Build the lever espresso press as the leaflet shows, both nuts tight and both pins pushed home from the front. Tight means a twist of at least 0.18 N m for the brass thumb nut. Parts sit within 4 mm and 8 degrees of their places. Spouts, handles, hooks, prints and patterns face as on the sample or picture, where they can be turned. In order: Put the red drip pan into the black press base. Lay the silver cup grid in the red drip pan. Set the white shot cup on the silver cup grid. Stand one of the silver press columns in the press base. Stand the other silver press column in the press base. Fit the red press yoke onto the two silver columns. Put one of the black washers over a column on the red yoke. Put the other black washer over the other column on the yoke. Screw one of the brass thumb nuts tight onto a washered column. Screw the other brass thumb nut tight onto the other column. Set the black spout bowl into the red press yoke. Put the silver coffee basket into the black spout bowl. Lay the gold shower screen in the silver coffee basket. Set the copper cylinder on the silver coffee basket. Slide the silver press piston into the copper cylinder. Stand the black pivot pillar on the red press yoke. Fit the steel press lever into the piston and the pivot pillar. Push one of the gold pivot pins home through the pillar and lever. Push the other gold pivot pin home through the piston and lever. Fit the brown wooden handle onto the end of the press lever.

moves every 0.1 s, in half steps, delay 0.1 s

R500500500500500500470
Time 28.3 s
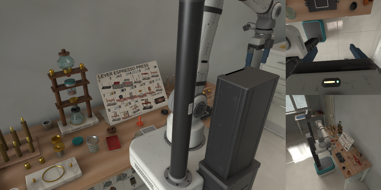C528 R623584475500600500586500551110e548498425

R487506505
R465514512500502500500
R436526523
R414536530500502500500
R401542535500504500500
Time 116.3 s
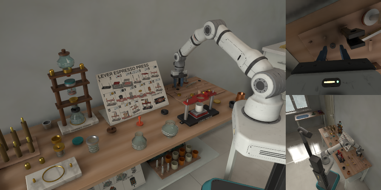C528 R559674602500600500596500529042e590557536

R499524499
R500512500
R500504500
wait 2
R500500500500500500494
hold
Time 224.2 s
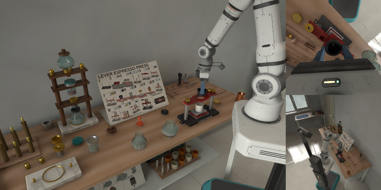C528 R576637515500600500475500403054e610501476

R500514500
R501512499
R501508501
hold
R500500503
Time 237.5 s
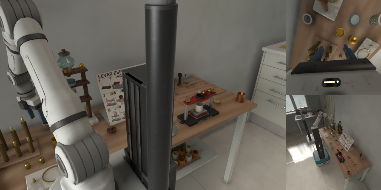C528 R367640461505600508588499453067e409523404

R465564592504500498500
R466570588504500498500
R465570587506500500500
R464568584
R467562575503500500500
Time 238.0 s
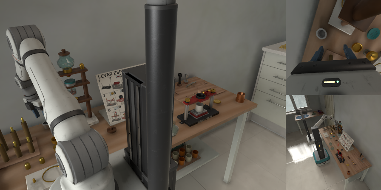C528 R358656485506599511588499452067e400545420

R475548558503500500500
R482532541
R490514520
hold
hold
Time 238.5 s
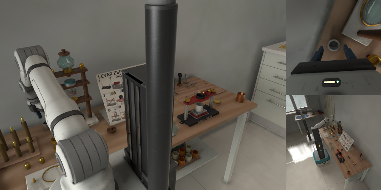C528 R354666496507599512588500452067e397557426

hold
hold
hold
R503518500
R506534500
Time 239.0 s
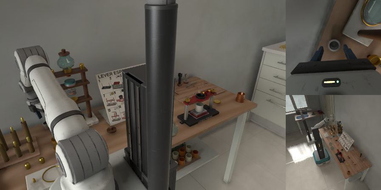C528 R354666496506599512588500452067e397557426

R504538498
R500528500
R500514500
R500506500
R500500500
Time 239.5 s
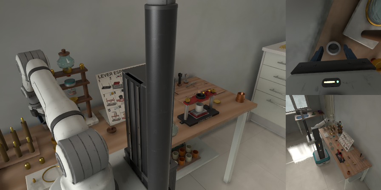C528 R354673496507599512588500452067e396561427

hold
R500500500500500500460
R500500500500500500460
R500500500500500500460
R500500500500500500460
R500500500500500500460
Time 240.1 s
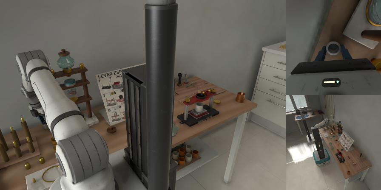C528 R354673496507599512588500452047e396561427

R500500500500500500490
R500500500500500500490
R500500500500500500490
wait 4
R500480500
R501458496
R510434477500494500500
R518422454499490499500
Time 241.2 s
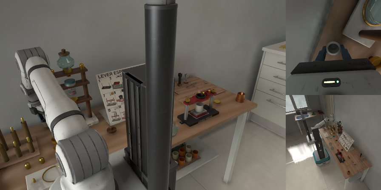C528 R355667495506599512588500453046e397558427

R524416435496486499500
R526416427496484499500
R526418424496484499500
R525418422496484499500
R523420418493482499500
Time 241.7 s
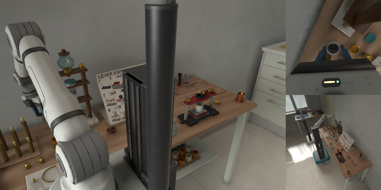C528 R361644476505599511594499466046e405531411

R520424415493480499500
R514442404494478500500
R508462393494476500500
R500484387494476500500
R493496386493474499500
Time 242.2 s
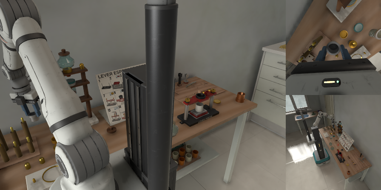C528 R364632454503600508599498483046e411517397

R482504386492474500500
R472508388493474502500
R465520393494476503500
R462532398496478502500
R460540407494480500500
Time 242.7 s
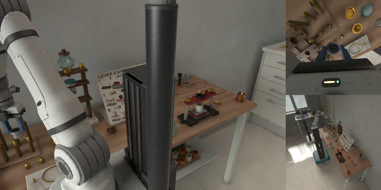C528 R356635423501600503600499507046e409511383

R462540417494480500500
R470532438496484502500
R479522457497490503500
R489510479
hold
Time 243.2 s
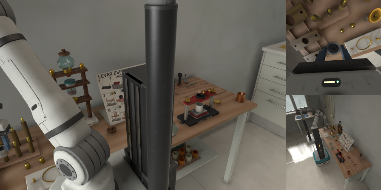C528 R349643409500600500598500519046e403514379

hold
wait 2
R500500500
B498500500
B494500500
B488500500
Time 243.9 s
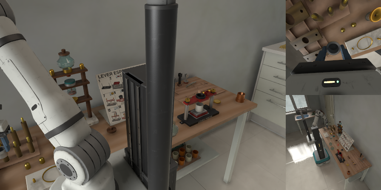C528 R350643409500600500598500519046e404514380

B484500499
B479500499
B475500498
B470500498
B466500497
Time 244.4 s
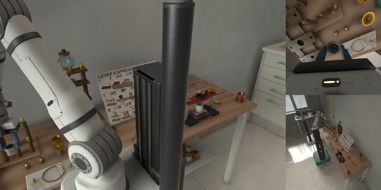C528 R359643415500600500598500519046e413514385

B461500496
B457500496
B454500496
B451500495
B448500495
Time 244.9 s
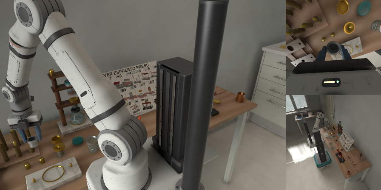C528 R379643427500600500598500518046e433514397

B446500495
B443500495
B441500494
B440500494
B439500494
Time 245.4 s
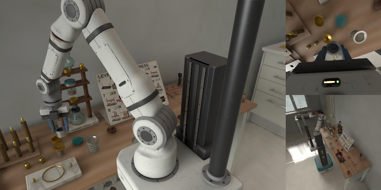C528 R404643443500600500598500518046e458514413

B438501494
B437501494
B438501494
B438501495
B439501495
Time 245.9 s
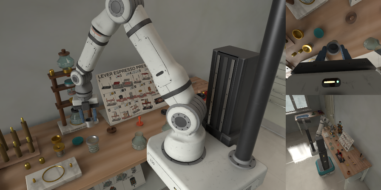C528 R433643460500600500599500516046e486514429

B440501496
B442501496
B444500496
B446500497
B449500496
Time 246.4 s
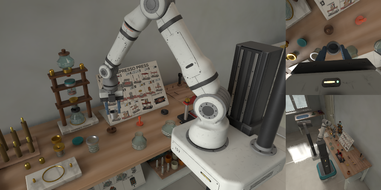C528 R459643476500600500599500516046e512514444

B452501496
B455501496
B459501498
B463501499
B467501499
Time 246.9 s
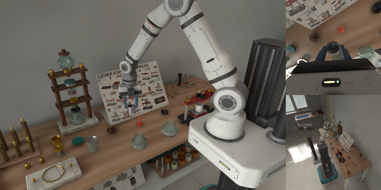C528 R479643488500600500599500514046e532514456

B471501500
B475501501
B480501501
B485501501
B490501501
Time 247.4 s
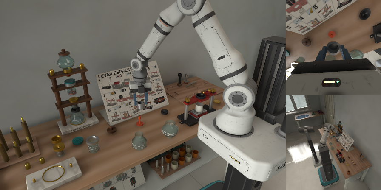C528 R490643494500600500599500514046e542514462

hold
B496501497
B492501487
B484501472
R504498504 B476501456
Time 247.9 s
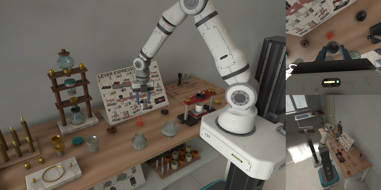C528 R494643497500600500599500513046e545514464

B469501441
B463502427
R503498503 B459502416
B455502407
R501500501 B454502398
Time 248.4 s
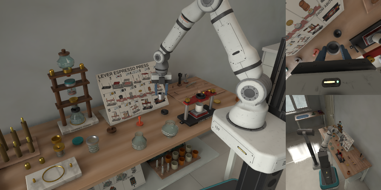C528 R527643525500600500600500493046e571514482

B454503390
B456503387
B458505389
B462505395
B467505407
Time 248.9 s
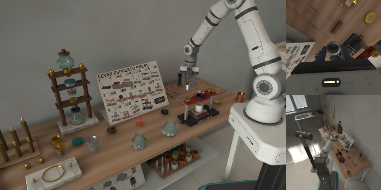C528 R570643550500600500595500469046e598514497

B472507424
B478508446
R498498496 B487507466
B495508484
R494500497
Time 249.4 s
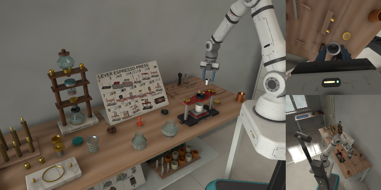C528 R600643564500600500588500452046e622514506

hold
hold
R500498497 B500500500
R491488481501500499500
R480476460504500498500
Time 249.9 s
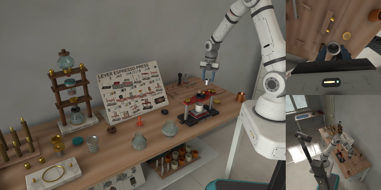C528 R599642562500600501588500452046e622513505

R471462436504500498500
R463452418506500497500
R457450410506500497500
R456454406506502497500
R456470403506502497500
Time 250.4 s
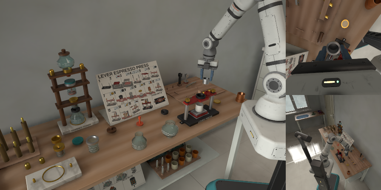C528 R589631542503600506587500451046e622504486

R453488400506500497500
R453506403506500497500
R458516413506500497500
R470520432
R479516454503500500500
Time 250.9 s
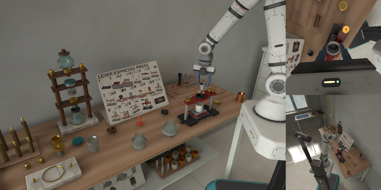C528 R578632519506599512587500451046e619502474

R490510478
hold
hold
hold
R497508497
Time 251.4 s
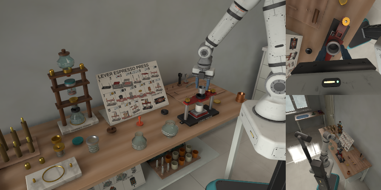C528 R576633517506599512587501451046e618502474

R494516492497500500500
R495520493
R498518496
R501516499
R500516500
